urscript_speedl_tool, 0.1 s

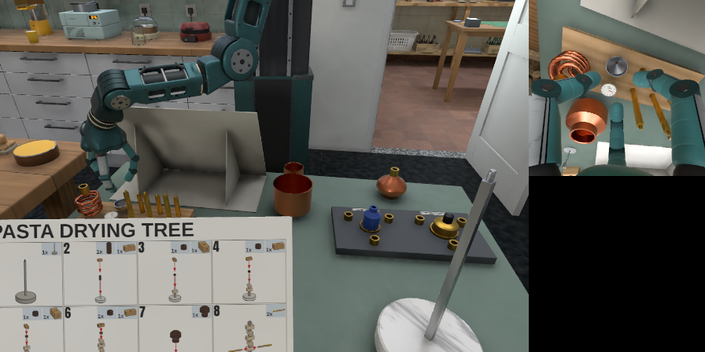R -369 437 716, 0 100 0, 94 0 -35, 45, tips 0 -31 152, 27 15 152, -27 15 152. Base. Camera 550, 0 51 86, 100 1 0

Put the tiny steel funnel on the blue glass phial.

speedl(in_tool([0.000, -0.003, 0.066, 0.01, -0.01, 0.07]), a=5)
rq_move(178)
set_thumb([0.000, 0.000, 0.000])
set_index([0.000, 0.000, 0.000])
set_middle([0.000, 0.000, 0.000])
set_base([0.000, 0.000, 0.00])
